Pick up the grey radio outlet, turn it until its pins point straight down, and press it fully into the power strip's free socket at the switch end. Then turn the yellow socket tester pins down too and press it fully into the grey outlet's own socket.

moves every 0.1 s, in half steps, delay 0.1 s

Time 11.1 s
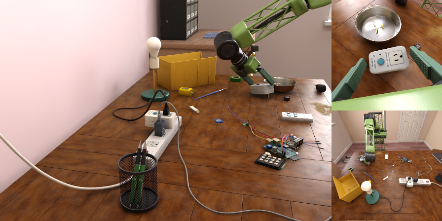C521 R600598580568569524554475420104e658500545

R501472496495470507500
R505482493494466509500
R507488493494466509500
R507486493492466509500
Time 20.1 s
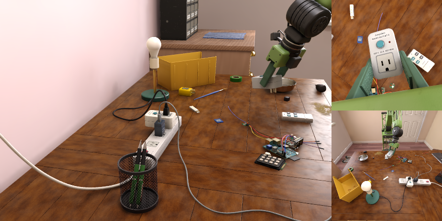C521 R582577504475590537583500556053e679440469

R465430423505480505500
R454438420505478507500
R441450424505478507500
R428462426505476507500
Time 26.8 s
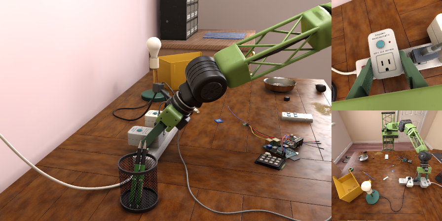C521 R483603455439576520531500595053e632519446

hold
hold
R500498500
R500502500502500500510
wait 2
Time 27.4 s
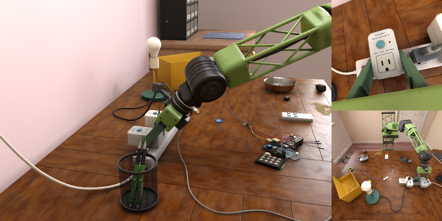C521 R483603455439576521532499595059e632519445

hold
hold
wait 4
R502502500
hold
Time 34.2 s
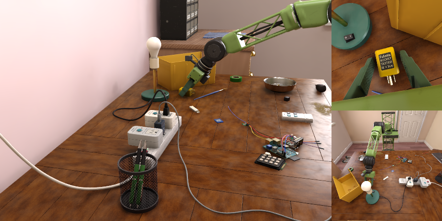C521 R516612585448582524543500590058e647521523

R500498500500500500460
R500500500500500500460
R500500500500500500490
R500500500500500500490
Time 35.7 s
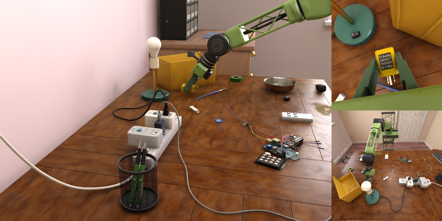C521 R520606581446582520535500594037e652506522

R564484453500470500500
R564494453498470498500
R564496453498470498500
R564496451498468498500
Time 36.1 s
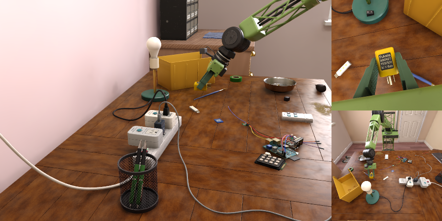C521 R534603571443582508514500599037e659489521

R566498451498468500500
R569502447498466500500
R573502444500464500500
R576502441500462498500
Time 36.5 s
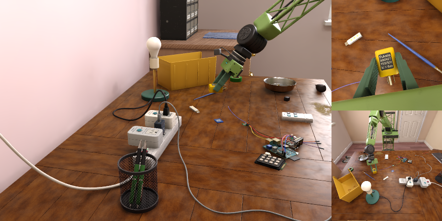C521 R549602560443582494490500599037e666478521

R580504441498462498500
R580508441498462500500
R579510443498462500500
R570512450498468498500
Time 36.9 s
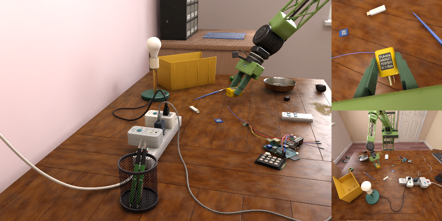C521 R566603548446582479463499593037e672469521

R557514457498474498500
R538516470498480500500
R521512484500488500500
R509508494
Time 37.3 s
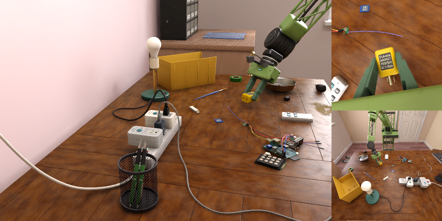C521 R577606540451582470448500585037e674467522

R503502496
hold
hold
R500506500
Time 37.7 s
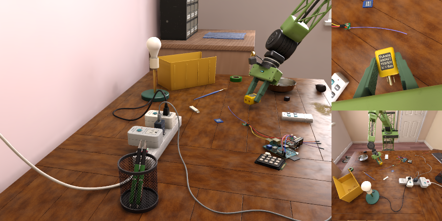C521 R577607540451582470447500585037e674467522

R500514500
R500520500
R500522500498498500500
R500520500
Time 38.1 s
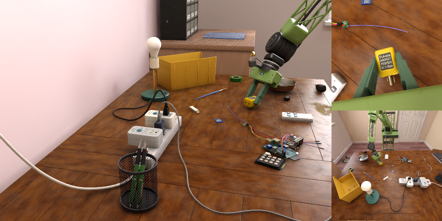C521 R577610540452582469446500584037e672470523

R500514500500500500521
R500504500
hold
hold
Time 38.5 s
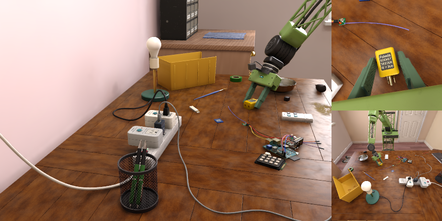C521 R577612540452582469446500584055e672471523

hold
hold
R502488500
R504474503
R506460503502500498500
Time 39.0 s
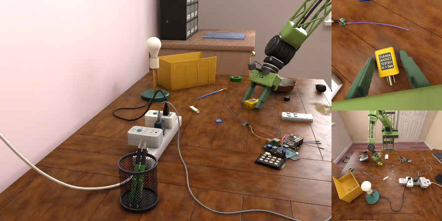C521 R578611540452582469446500584058e673469523

R504456503503500492500
R502456500509500485500
R498464498512500480500
R495480495515500476500
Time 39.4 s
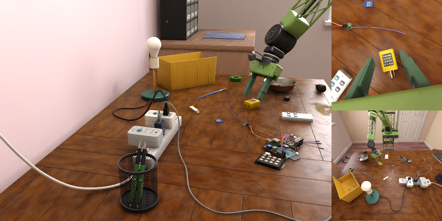C521 R578601540458587473446500584058e675463518

R491490496517500473500
R489494494520500471500
R491496494520500469500
R491496494520500467500
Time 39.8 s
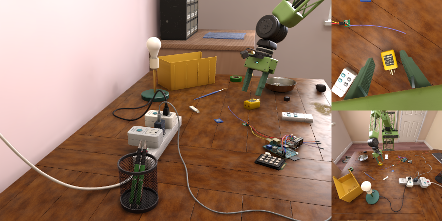C521 R576599539477596485446500584058e670464510

R491496496520500467500
R491496494520500469500
R493496495522500469500
R491496494522500469500
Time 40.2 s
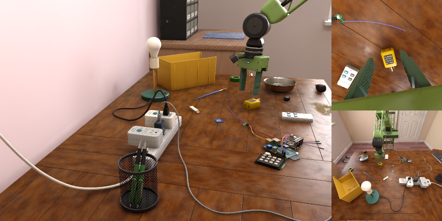C521 R575598538500600499446500584058e663470503

R491498494520500467500
R491496494520500467500
R491496494520500469500
R491496494520500469500
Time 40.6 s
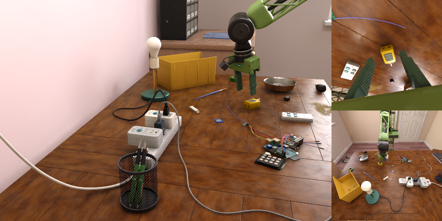C521 R573597537521597513446500584058e656478498

R491498494520500469500
R489498492520500467500
R491496494520500467500
R493504495520500469500
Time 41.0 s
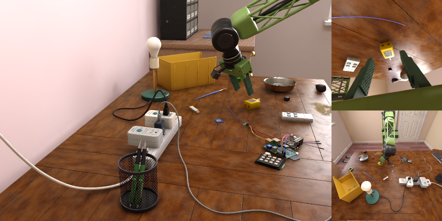C521 R571595536542587527447500585058e646493492

R497506495517500473500
R502514500512500478500
R509520506509500483500
R513522508506500491500
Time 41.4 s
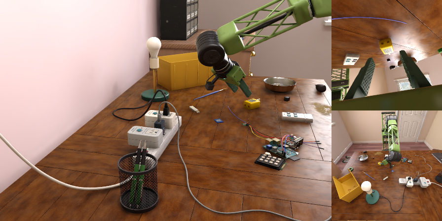C521 R570597535559572537447500585058e638511488

R511518506
R509512504
hold
hold
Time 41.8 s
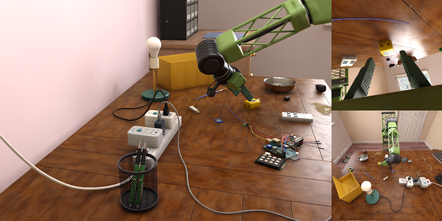C521 R572600536561570538447500585058e638512488

hold
R505506505
R515514509
R526526515
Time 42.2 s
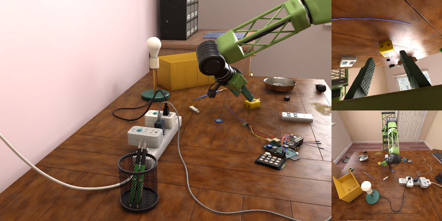C521 R574602537561570538447500585058e638511489

R531534518
R533538520
R531534520
R524524515
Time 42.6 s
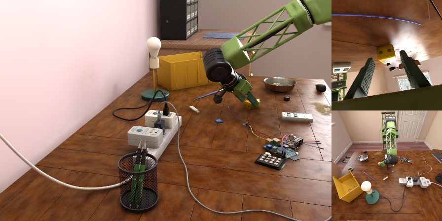C521 R581609541561570538447500585058e640509492

R514516511
R508508503
R502504502
hold
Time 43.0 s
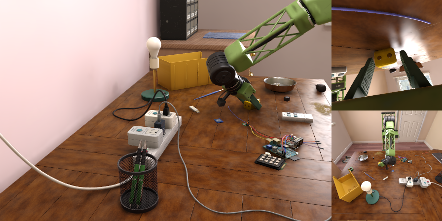C521 R583612543561570538447500585058e640508493

R500500500500498498460
R500500498500498498460
R498500498500500500460
R500500500500502500460
R500500502500500500462
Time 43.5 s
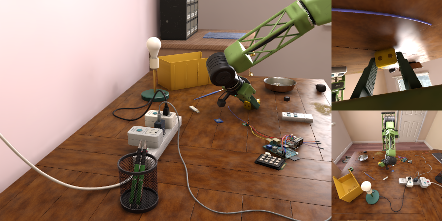C521 R582612543561569539446500584037e640509493

hold
hold
hold
R498488498
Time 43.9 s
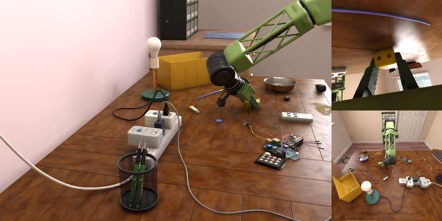C521 R582612543561569539446500584037e640509493

R497476495500502502500
R486460485499504508500
R474452473497506514500
R459444456498508522500
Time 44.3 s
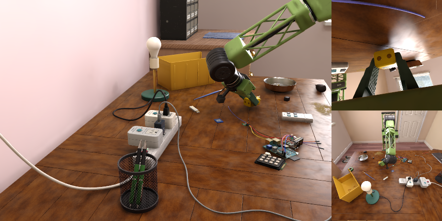C521 R581607541560571538447499585037e641506492

R447444444497512528500
R439450434496514532500
R433454431496514534500
R431458431496514534500
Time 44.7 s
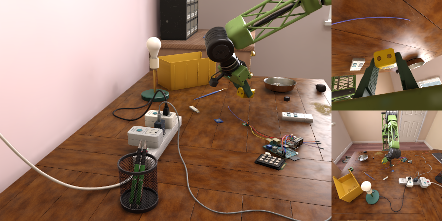C521 R569594528545584531457490590037e644495484

R431460431494514535500
R431464431494516535500
R431464431496516536500
R429468432496514534500
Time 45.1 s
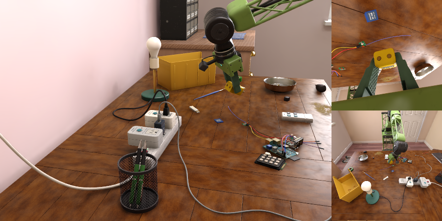C521 R554586513526594524471484594037e645488478

R429470430496514534500
R429474432496514536500
R431472433496514536500
R429476432496514536500
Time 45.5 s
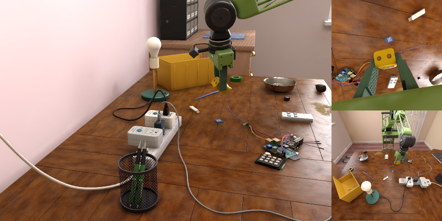C521 R539579498503598519486481597037e646484470

R429482432496514536500
R431484433496514536500
R431484433496516536500
R429488434496516536500
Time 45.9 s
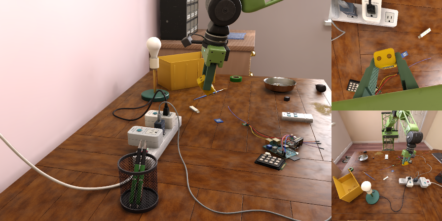C521 R525575485483597517499483598037e647482464

R429488434496514536500
R431492434497514536500
R431494434497514536500
R431498434496514536500
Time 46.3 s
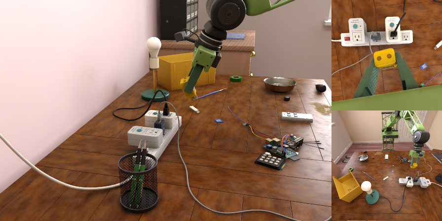C521 R508572468458589518517488598037e646483454

R432502437496514534500
R435510443498512532500
R439518454499510528500
R448530472498508520500
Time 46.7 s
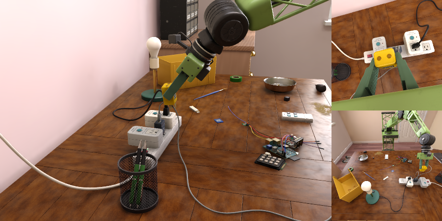C521 R494573455440577521528497596037e642491445

R459534489497506514500
R474530499
R485522503
R493514503
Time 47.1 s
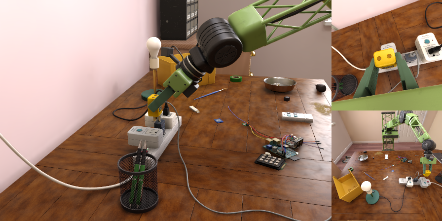C521 R487578453434572522532500595037e639498444

hold
hold
hold
R498508502
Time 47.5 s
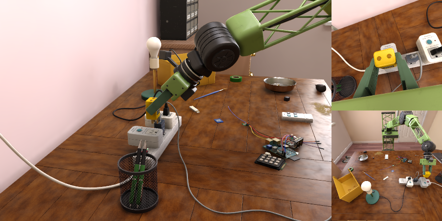C521 R486580453434572522532500595037e638500444

R495514505
R495524507500498500500
R495526505
R497522504
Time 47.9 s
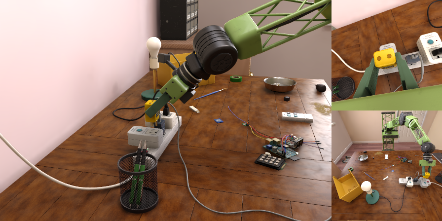C521 R485583454434572521531500595037e637503445

R498516502
R500506500
hold
hold
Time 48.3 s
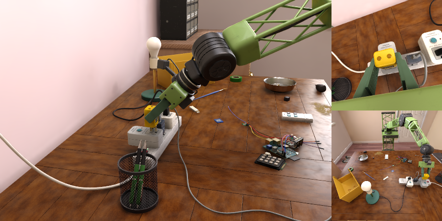C521 R484587454434572521531500595037e636505445

hold
R500502500
R500504500
R500506500
R500508500
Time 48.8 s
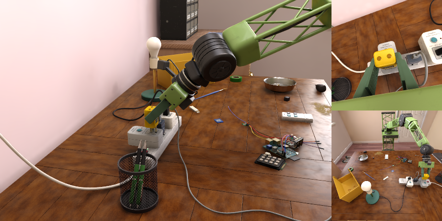C521 R485587454434572521531500595037e636505445

R500510500
R500512500
R500510500
hold
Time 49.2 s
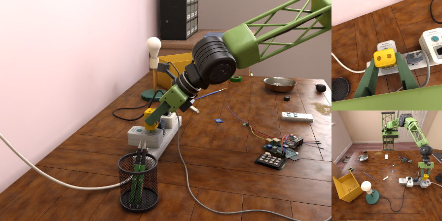C521 R485588454434572521531500595037e636506445

hold
R500514500
R500522500
R500528500
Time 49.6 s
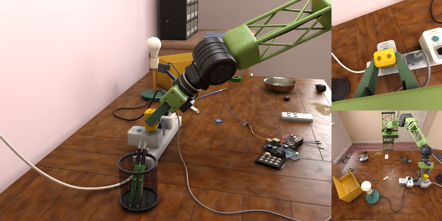C521 R485589454433572521531500595036e636506445

R500532500
R500530500
R500536500
R500542500499500494500
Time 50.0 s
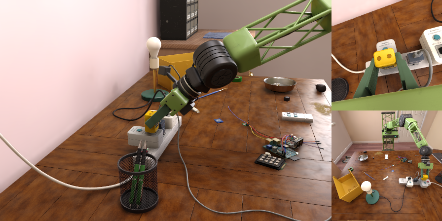C521 R485590454433571522531500595036e635507445

R500548500
R500548500
R500546500
R500536500
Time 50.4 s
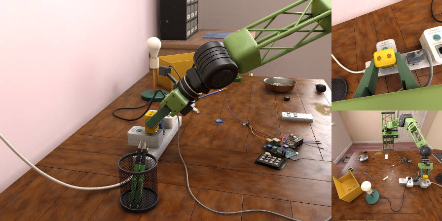C521 R484592454433571521531500595037e635507445

R500518500499500496500
R500506500
R500498500500500498500
R500494500
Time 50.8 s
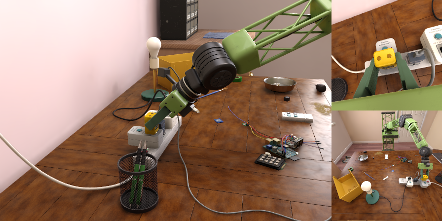C521 R484592454434572521531500595037e635507445

hold
hold
hold
R502498500
R502502500502500500510
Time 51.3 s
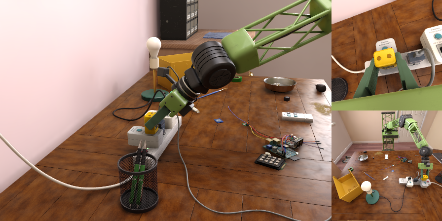C521 R484591454434572521531500595037e635507445

hold
R500502500500500500500
hold
R500500500
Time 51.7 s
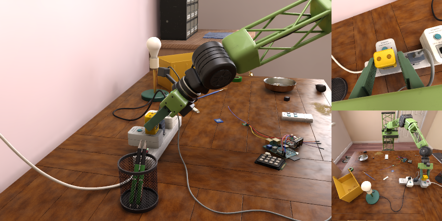C521 R484592454434572521531500595047e635507445

R504492499
R509484498
R515468495
R522454492500500500528
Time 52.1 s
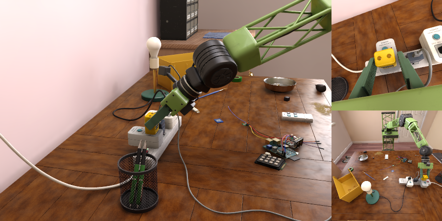C521 R485590454434572521531500595047e636505445

R532440490
R539436487
R543438486
R539448487
